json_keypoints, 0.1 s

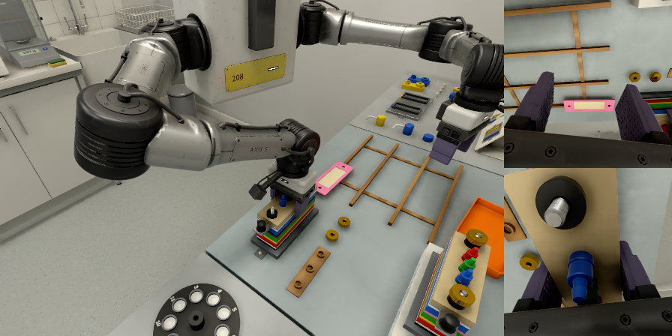R 389 -124 935, 0 0 -100, -97 -26 0, 56. L 569 153 1079, 0 0 -100, 0 -100 0, 68. Base. Camera 733 -476 1418, -64 46 -62, 58 81 0
{"right": {"points": [389.3, -123.9, 1054.8, 425.8, -114.4, 934.7, 352.6, -133.9, 934.8]}, "left": {"points": [569.5, 153.0, 1198.7, 569.2, 109.6, 1078.6, 569.4, 197.2, 1078.9]}, "base": [0.0, 0.0, 0.000]}

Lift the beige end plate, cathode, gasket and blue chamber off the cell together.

{"right": {"points": [389.3, -123.9, 1079.1, 421.0, -115.8, 959.1, 357.4, -132.7, 959.2]}, "left": {"points": [569.7, 152.2, 1198.9, 569.4, 108.7, 1078.8, 569.6, 196.3, 1079.0]}, "base": [-0.1, 0.0, 0.000]}
